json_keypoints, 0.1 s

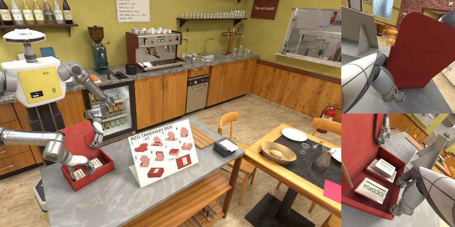R 700 -60 893, -1 -8 -100, 13 99 -8, 64, tips 12 11 134, 25 91 135, 7 90 135, -11 91 131. L 516 77 928, 8 -76 -64, -100 -10 -1, 66, tips 12 -11 134, 26 -93 135, 6 -93 136, -12 -94 131. Base. Camera 1580 -297 1723, -60 64 -49, 72 69 3
{"right": {"points": [700.7, -49.9, 1012.3, 694.7, -100.8, 896.0, 705.5, -18.2, 889.3], "thumb": [12.1, 10.8, 134.1], "index": [25.0, 91.1, 135.3], "middle": [6.7, 90.0, 135.1], "ring": [-11.4, 91.5, 131.3]}, "left": {"points": [507.2, 168.3, 1005.0, 473.6, 72.7, 927.6, 559.3, 81.0, 928.0], "thumb": [12.1, -10.7, 133.9], "index": [26.1, -92.9, 135.4], "middle": [6.1, -93.3, 135.7], "ring": [-11.7, -93.7, 131.0]}, "base": [0.0, 0.0, 0.000]}

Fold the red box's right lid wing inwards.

{"right": {"points": [700.9, -49.5, 1003.7, 693.1, -104.9, 888.8, 704.6, -18.7, 879.8], "thumb": [12.0, 11.3, 134.0], "index": [25.0, 91.3, 135.3], "middle": [6.1, 97.7, 137.5], "ring": [-11.4, 91.7, 131.3]}, "left": {"points": [495.8, 165.6, 1004.7, 460.7, 70.7, 927.5, 545.0, 77.0, 927.8], "thumb": [12.2, -10.9, 133.9], "index": [25.6, -91.3, 135.4], "middle": [6.3, -90.8, 135.6], "ring": [-11.6, -91.9, 131.0]}, "base": [0.0, 0.2, 0.000]}
